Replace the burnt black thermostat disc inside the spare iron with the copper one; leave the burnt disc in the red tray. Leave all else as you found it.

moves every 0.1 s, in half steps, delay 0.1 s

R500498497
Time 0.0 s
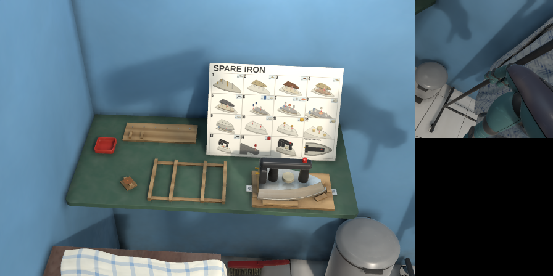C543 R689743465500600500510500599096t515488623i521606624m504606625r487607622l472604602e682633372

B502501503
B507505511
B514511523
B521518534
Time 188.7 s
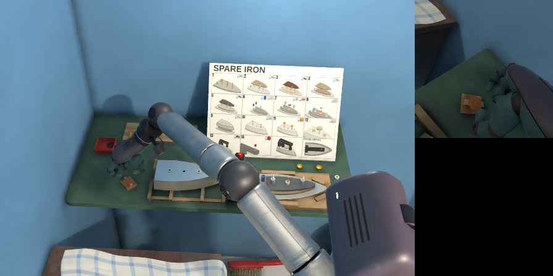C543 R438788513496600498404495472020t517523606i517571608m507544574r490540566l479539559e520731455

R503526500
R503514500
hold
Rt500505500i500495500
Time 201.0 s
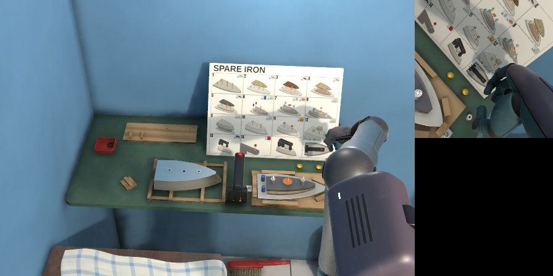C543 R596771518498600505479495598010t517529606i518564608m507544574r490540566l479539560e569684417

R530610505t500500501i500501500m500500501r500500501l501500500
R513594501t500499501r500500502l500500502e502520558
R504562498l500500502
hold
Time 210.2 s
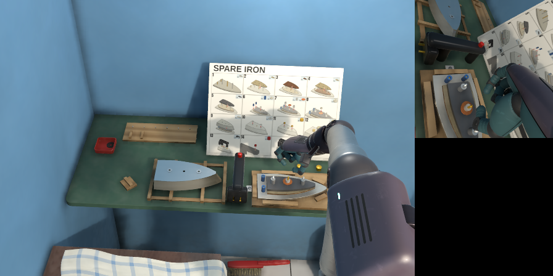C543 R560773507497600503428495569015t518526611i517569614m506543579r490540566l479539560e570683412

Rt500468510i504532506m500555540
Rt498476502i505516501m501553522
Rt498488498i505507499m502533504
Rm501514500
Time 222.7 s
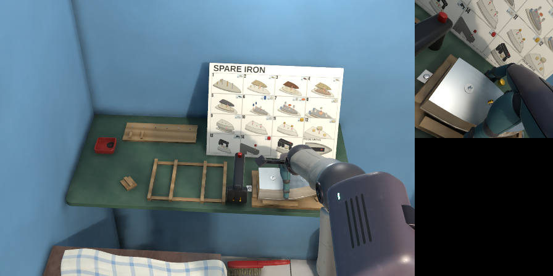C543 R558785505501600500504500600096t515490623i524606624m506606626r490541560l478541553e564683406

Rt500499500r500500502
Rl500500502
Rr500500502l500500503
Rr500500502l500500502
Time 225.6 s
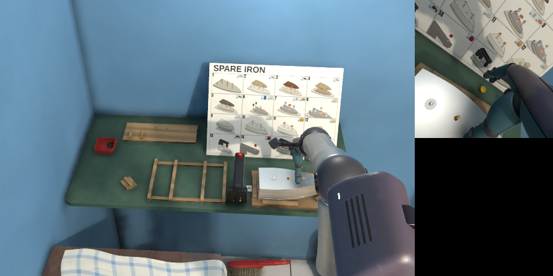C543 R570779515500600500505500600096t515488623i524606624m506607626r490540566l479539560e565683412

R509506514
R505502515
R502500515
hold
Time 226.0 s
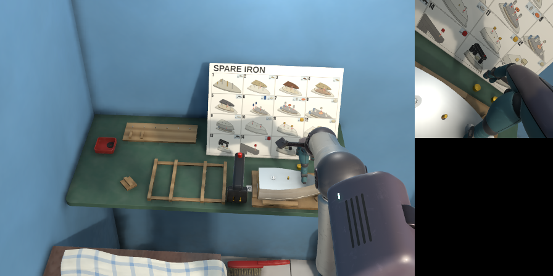C543 R572781517500600500505500600096t515487623i524606624m506607626r490540566l479539560e564684415

R502498504
R509490492
R516482485t500503501
R516482485
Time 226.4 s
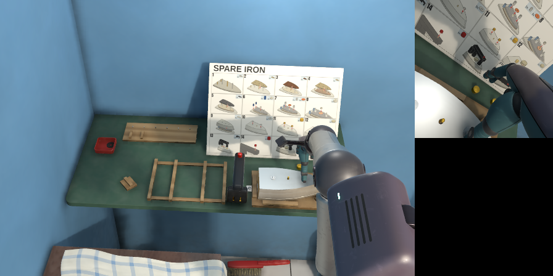C543 R572780518500600500505500600096t515486622i524606624m506607626r490540566l479539560e564684415

Rt500501500
R504496496
Rt500499500
hold
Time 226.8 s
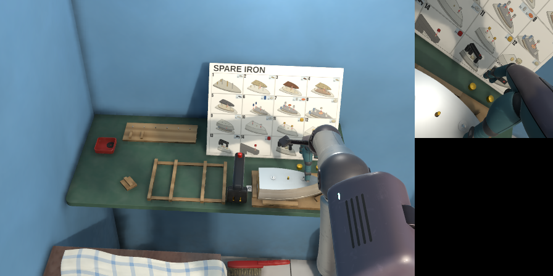C543 R574778516500600500505500600096t515489623i524606624m506607626r490540566l479539560e566683413

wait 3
R499498499
hold
hold
R501500499
hold
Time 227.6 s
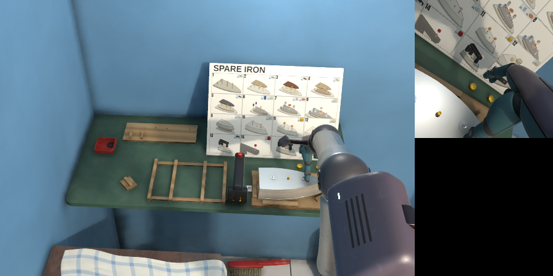C543 R574778516500600500505500600096t515488623i524606624m506607626r490540566l479539560e566683412

hold
R503488500500502500500t500516501i500488501m500488499
R503476500500504500500
R506468503500510500500t500514501i500487501m500489500
R509468505500518500500t500512500i500489500m500487501
R512476508500530500500t500514500i500488500m500487500e476502497
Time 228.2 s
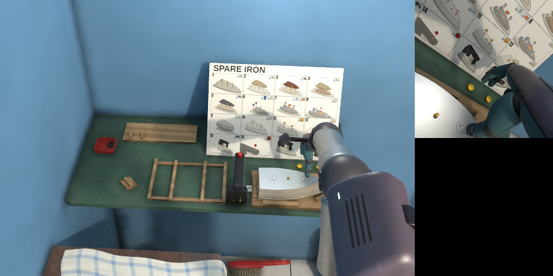C543 R575775517500600500509500600075t515504624i523592626m506594625r490540566l479539560e566683411

R515482513500538500500t500513500i500490500m500488500
R518490516500548500500t500511500i500489500m500488500
R521494519501554499500t500509500i500488500m500488500
R524496519501556499500t500509500i500488500m500488500
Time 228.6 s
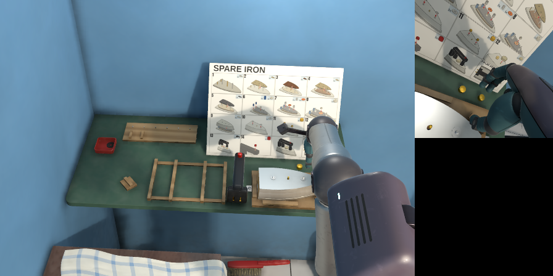C543 R577772519500600499530501595045t515519625i523578626m506578626r490540566l479539560e559684413

R525498520501558499500t500502499i500498499m500498499l500500499
R525498520500558500500t501513497i500494498m500494498r500501498l500500498
R525500520500558500500t500503499i500497499m500498499r499500500l500500499
R525498520500558500500t501513497i499491499m500492498r500501498l500501499
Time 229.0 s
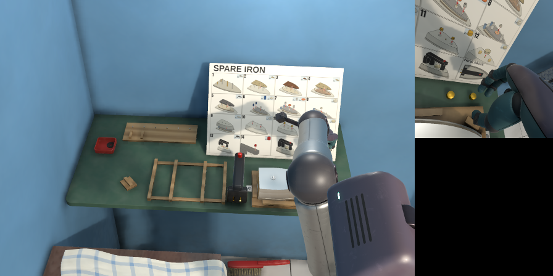C543 R581772522500600500559500581026t516528623i523569624m506570624r490540565l479539559e547689419

R525498520500558500500t499496501i500500501m500499501r500500501l500500501
R524500519500558500500t500504499i500499500m500498500r500501500l500501500
R524502519500556500500t499493502i501503501m500503502r500500502l500500501
R522506517501552499500
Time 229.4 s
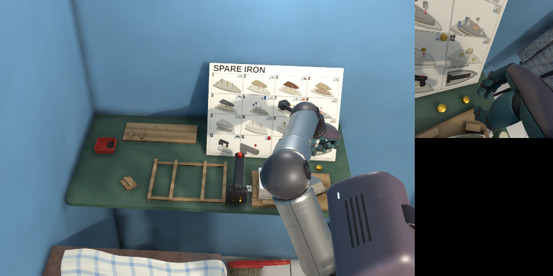C543 R584772525500600500579500561021t516531623i523566625m506566624r490541565l479539559e539694425

R519512515501544499500
R516524512500536500500
R515538508500528500500
R512552505500520500500
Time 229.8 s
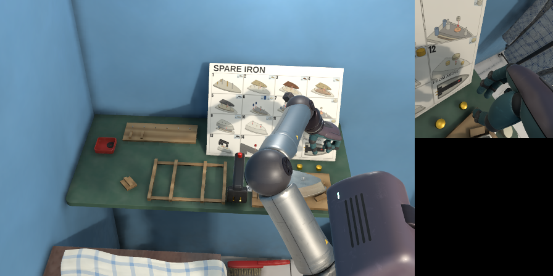C543 R587774528500600500593500538026t515527624i524567625m506568625r490541566l478539559e532701434

R506560503500512500500
R503554500
R501544499
R501526499
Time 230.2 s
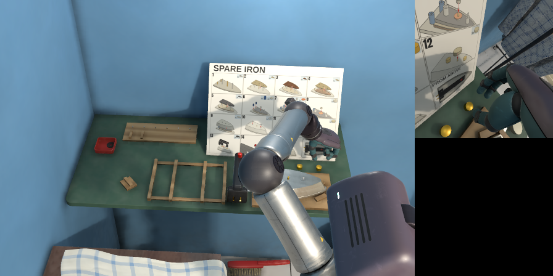C543 R588782529500600500596500529026t515526624i524567625m506568625r490541566l478539560e529706439

hold
R501504499
hold
hold
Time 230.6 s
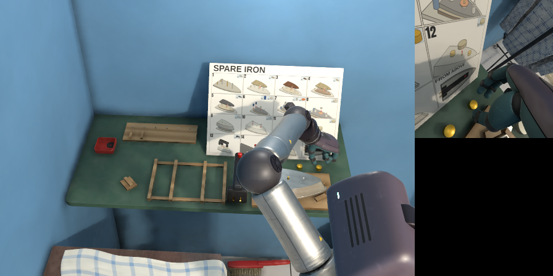C543 R588786529500600500596500529026t515526624i524567625m506568625r490541566l478539560e529707441

hold
R500512500
R501526501
R501538501
R503538500
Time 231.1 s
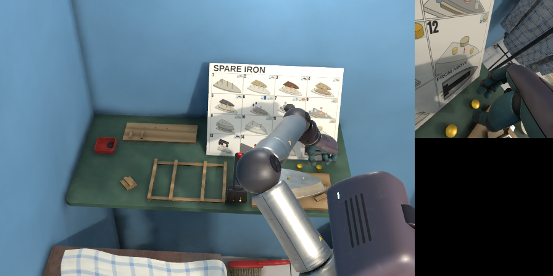C543 R588789529500600500596500529026t515526624i524567625m506568625r490541566l478539560e528709442

R501528499
hold
hold
Rt500505500i500495500m500495500
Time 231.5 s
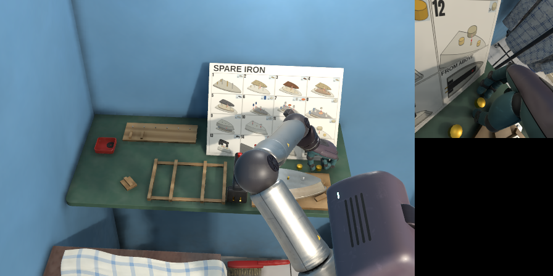C543 R588793529500600500596500529026t515526624i524567625m506568625r490541566l478539560e528710443

hold
Ri500495500m500495500
Rt500504500i500495500m500495500
Ri500495500m500495500
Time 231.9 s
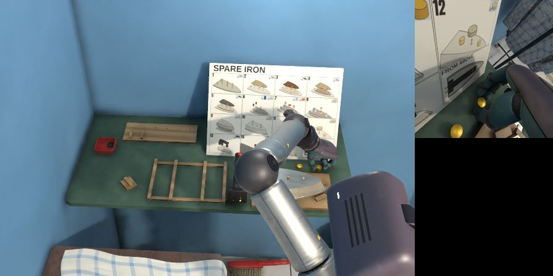C543 R588793529500600500596500529016t515531624i524562625m506562626r490541566l478539560e528710443

Rt500503500i500495500m500495500
Rt500499500i500495500m500499500
Rt500502499i499499499m500498499
Rt501508498i499498499m500497498r500500498l500500499
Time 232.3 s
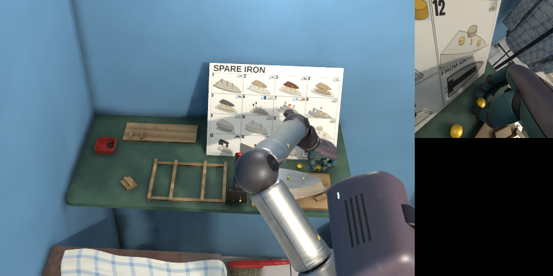C543 R588793529500600500596500529013t515531625i524558626m506560626r490541566l478539560e528710443

Rt501513496i499497498m500495497r500500497l501500497
Rm500495498
Rt501511497i499495498r500500497
Rr500500497l501500498
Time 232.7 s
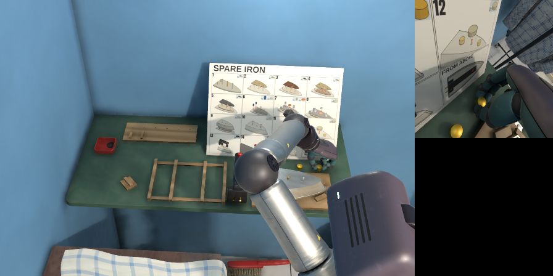C543 R588793529500600500596500529010t515534624i524558625m506559625r490540564l479539557e528710443

Rm500494498l501500498
Rr500500497l500500498
Rr500500497l500500498
hold
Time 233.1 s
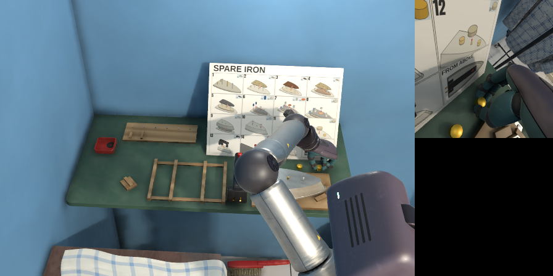C543 R588793529500600500596500529010t515534624i524558625m506559625r490540560l479539555e528710443

R501484499r500501497l500501498
R501458499
R500430497501494501500
R498410496501484501500t500510497r499501499l500501499
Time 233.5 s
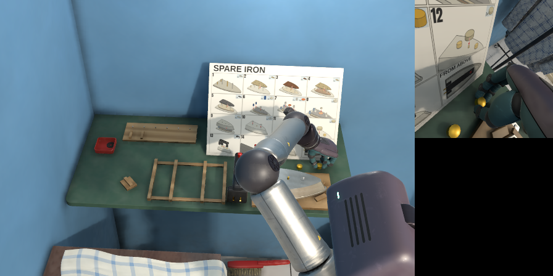C543 R588788529500600500596500530010t515534624i524558625m506559625r491541557l479540552e529708441

R497414492500466500500
R494434486500444500500
R490460481500424500500r500501499l500501499
R487480478500410500500
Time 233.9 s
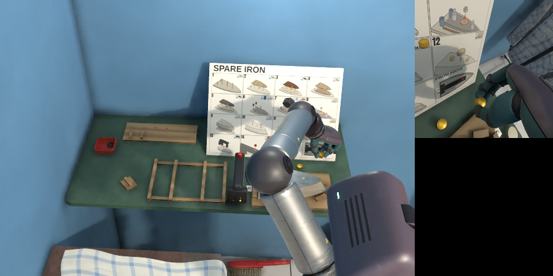C543 R587777528500600500588500548010t515534624i524558625m506559625r490542557l478541552e533701434

R485492478500404500500
R485498478500400500500
R486498480500402500500
R487496478503404500500
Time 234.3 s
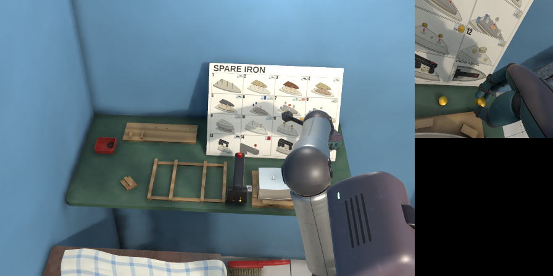C543 R585776524499600499551501586010t515534624i524558625m506559625r490542556l478542551e550689423

R487494478503406500500
R487494478503408500500
R488496481503408500500
R486498480501406501500
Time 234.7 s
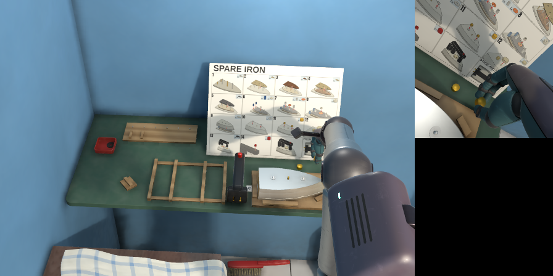C543 R582776520500600499494501600010t515534624i524558625m506559625r490542556l478542551e570684417

R485498481501402501500
R485498481501398501500
R483498480501398501500
R485498478501398501500
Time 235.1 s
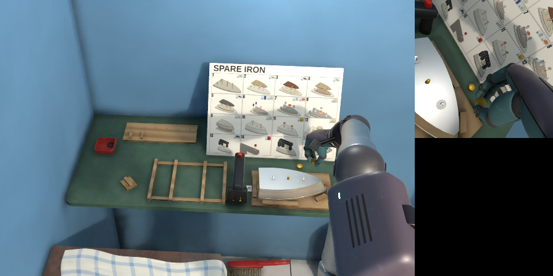C543 R580775518501600500449501586010t515534624i524558625m506559625r490542556l478542551e575684420

R485500478499398501500e518520561
R485500478499398501500
R486500480499398501500
R487500478499400501500
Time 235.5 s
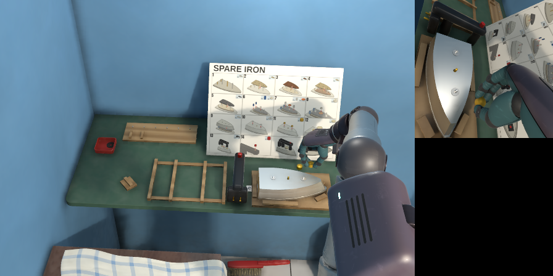C543 R577775515500600500411500545010t515534624i524558625m506559625r490542556l478542551e578687428

R486500477500400500500
R486500477500400500500
R485500478500400500500
R485500478499400501500
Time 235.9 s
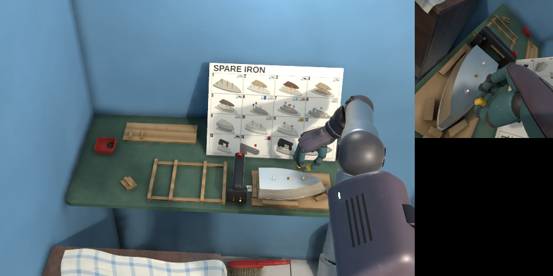C543 R575775511500600501401500490010t515534624i524558625m506559625r490542556l478542551e581691438

R485500478497400500500
R485500478499402499500
R486500480500408500500
R489502482500424500500
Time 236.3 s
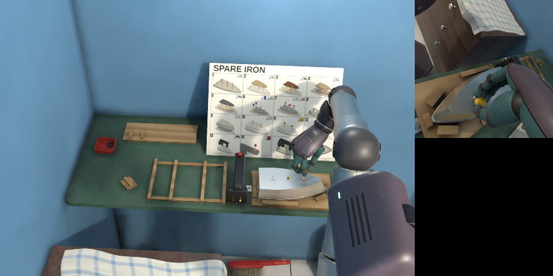C543 R573776508500600500421500438010t515534624i524558625m506559625r490542556l478542551e581695445

R491506486500444500500
R495504490499468499500
hold
hold
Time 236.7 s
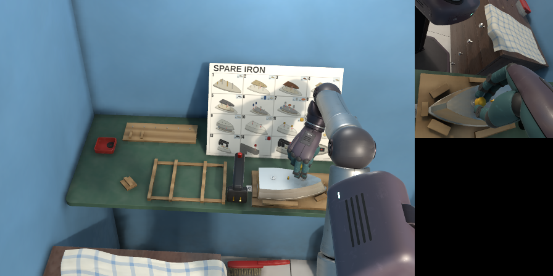C543 R571776506500600500443500418010t515534624i524558625m506559625r490542556l478542551e580697448

hold
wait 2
Rt500510497i499496499m500494497r500501500
R504500498
R505502497
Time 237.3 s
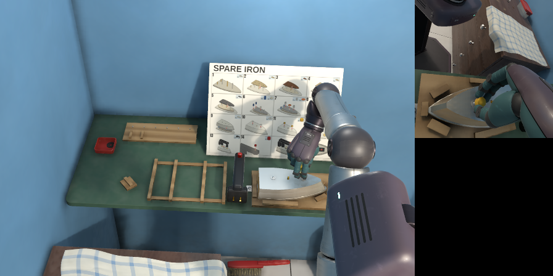C543 R571776506500600500444500417010t515534624i524558625m506559625r490543556l478542551e579697448

R505504497
R505506497
R503508497
R503510497501498501500
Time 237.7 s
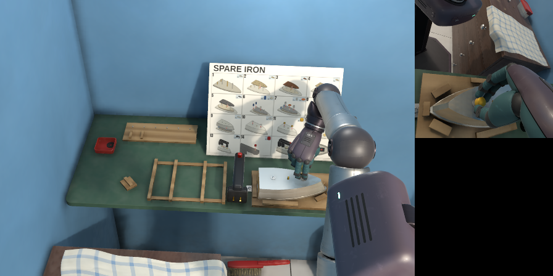C543 R572777506500600500444500417010t515534624i524558625m506559625r490543556l478542551e580697448

R500510497
R501508499
R501504499500500500500
R501502499
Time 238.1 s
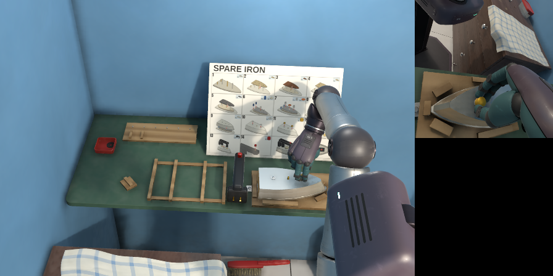C543 R572779506500600500445500417010t515534624i524558625m506559625r490543556l478542551e580698449

R501498499
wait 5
R501500499500502500500t500511496i499495498m499493497
R501500499500510500500t500512496
R501500499500546500500i499494498
R501500499500586500500
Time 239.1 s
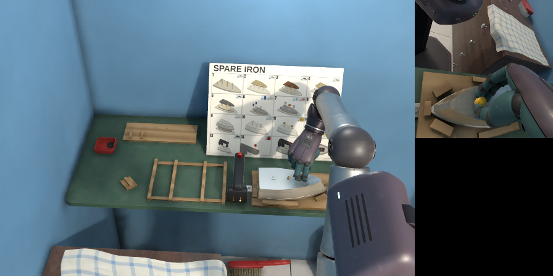C543 R572779506500600500443500418009t515535624i524558625m506559625r490543556l478542551e580698449

R501498499501618501500t501512496
R501498499501632501500
R501498499501636501500
R500498500501638501500
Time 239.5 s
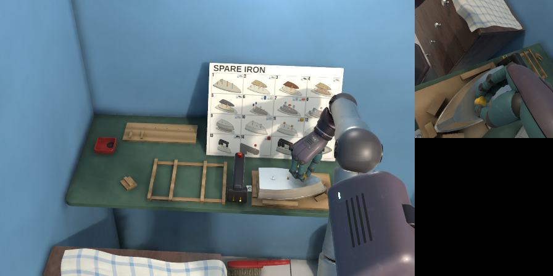C543 R572779506500600500409500459009t514535623i524558625m505559625r490543556l478542551e581693441

R500498500501638501500
R501498501501638501500
R503498500501638501500
R503498500501636501500
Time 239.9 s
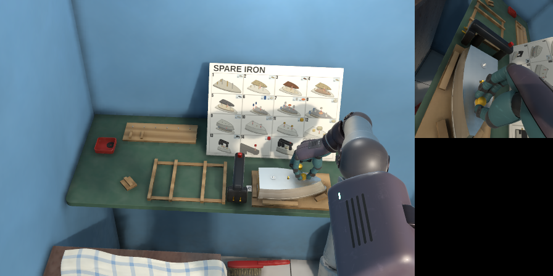C543 R572779506500600500406500534009t515535623i524558625m505559625r490543556l478542551e578686425

R503498500501622501500
R503498500501604499500
R504498498501590499500
R503498500501578499500
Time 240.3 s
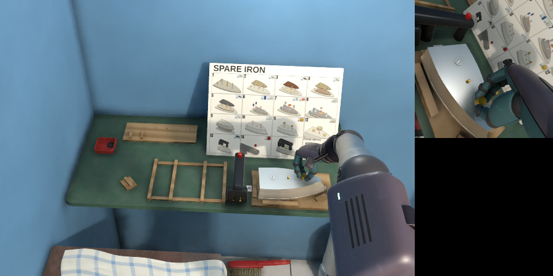C543 R571779506500600499450500587009t515535623i524558625m505559625r490543556l478542551e575682409

R503498500503570500500
R503498500501562501500
R503498500501558501500
R503498500500558500500
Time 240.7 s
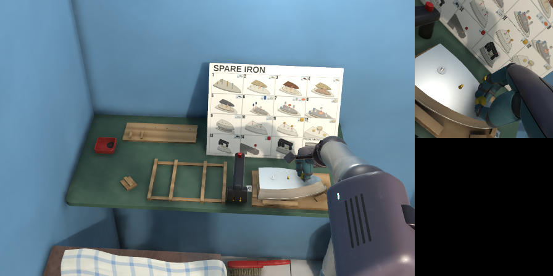C543 R571779505500600500490500599009t515535623i524559625m505559625r490543556l478542551e574682403

R503498500500560500500
R504498501500564500500t501510497i498493498
R504498501500568500500
R504498501501572499500
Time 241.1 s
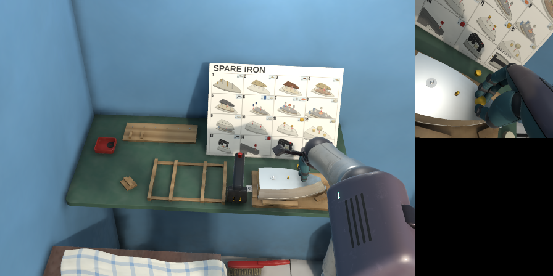C543 R571779505499600500522500597009t515535623i524559625m505559625r490543556l478542551e573682402

R504498501501588499500
R506498500500610500500
R506498500500626500500
R506498500499636499500
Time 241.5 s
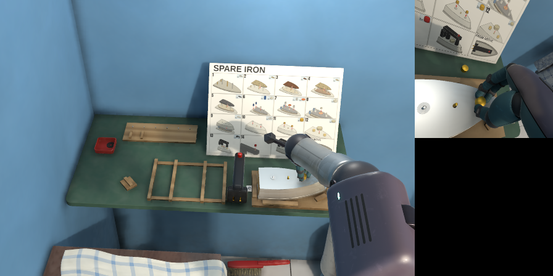C543 R571779506499600500564500577009t515534624i524558625m505558625r490543556l478542551e570682407

R504498498499640499500
R504498498499640499500t500513496m500496498
R504498496500640500500
R504498496499640501500
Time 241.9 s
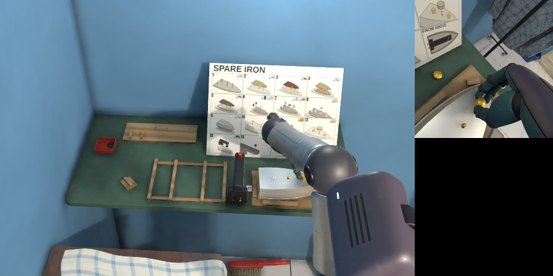C543 R572779506500600501600500503009t515533624i524557625m505557625r490543556l478542551e558688426

R504498496499640501500
R503500497497636503500t501512496i499496498
R503498497497606503500t501505499i500499500m500499500
R503498497497564503500t501499500i500501500m500501500
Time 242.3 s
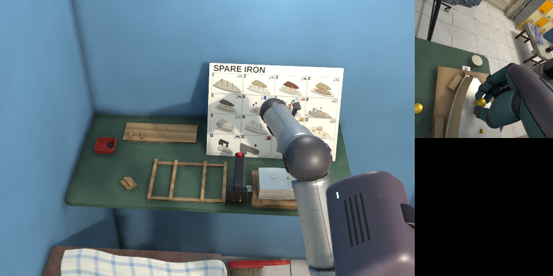C543 R572779506500600502580501439009t514533624i523556625m505558625r490543556l478542551e553694438

Rt501497500i500503500m500503500
R501500499499510501500t501496500i500505500m500505500
Rt501495499i500510500m500508500r500498503l500499503
Rt501495499r500499503
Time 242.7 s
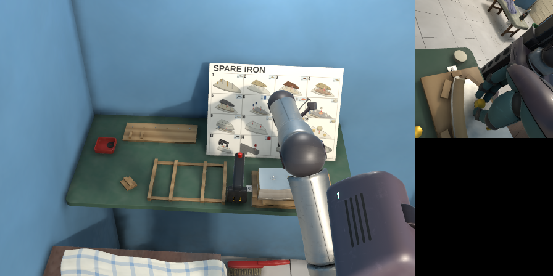C543 R572779506500600500560500420016t514529624i523559625m505560625r490543556l478542551e552697443

Rt500498500i500505500m501504500r500498506l501498506
Rl500499503
Rl500500503
Rr500500502l500500502
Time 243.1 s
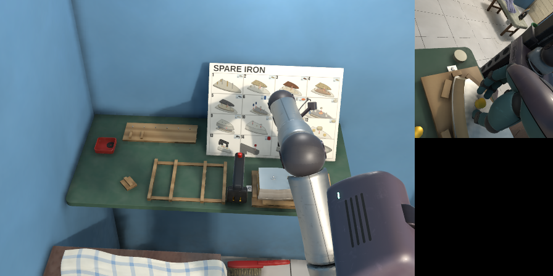C543 R572779506500600500559500420026t515525624i524567625m506567625r490541562l478540556e552698444

R500498500500488500500t500501500r500500502
R499496499500472500500r500500502
R497496500500438500500r500500502l501500501
R499496499500402500500
